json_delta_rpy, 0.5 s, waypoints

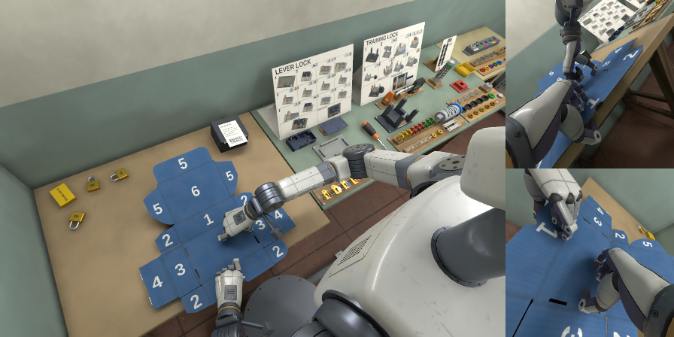R 384 60 11, -2 -4 -100, 35 94 -4, 27, tips 16 18 106, 16 77 107, 6 44 74, -10 40 66, -21 39 59. L 290 151 6, 31 -28 -91, -68 61 -41, 28, tips 16 -17 107, 16 -77 108, 6 -44 74, -10 -40 66, -21 -39 60. Base. Camera 197 306 934, 32 -43 -84, -67 -73 12

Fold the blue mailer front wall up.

{"right": {"position": {"x": 0.3, "y": 0.5, "z": -26.8}, "rotation": {"roll": -0.1, "pitch": -0.1, "yaw": -0.1}, "thumb": {"thumb_x": 0.1, "thumb_y": -0.2, "thumb_z": 0.0}, "index": {"index_x": -0.6, "index_y": 0.8, "index_z": 1.0}, "middle": {"middle_x": 0.0, "middle_y": 0.0, "middle_z": 0.1}, "ring": {"ring_x": 0.0, "ring_y": 0.0, "ring_z": 0.3}, "little": {"little_x": 0.1, "little_y": 0.2, "little_z": -0.7}}, "left": {"position": {"x": 0.4, "y": 0.2, "z": -0.4}, "rotation": {"roll": 0.0, "pitch": 0.1, "yaw": 0.0}, "thumb": {"thumb_x": -0.7, "thumb_y": -0.3, "thumb_z": 0.4}, "index": {"index_x": -0.4, "index_y": -0.3, "index_z": 0.3}, "middle": {"middle_x": 0.0, "middle_y": 0.0, "middle_z": 0.1}, "ring": {"ring_x": 0.0, "ring_y": 0.0, "ring_z": 0.1}, "little": {"little_x": 0.1, "little_y": 0.0, "little_z": 0.1}}, "base": {"forward": -0.1, "left": -0.1, "turn_left": 0.0}}
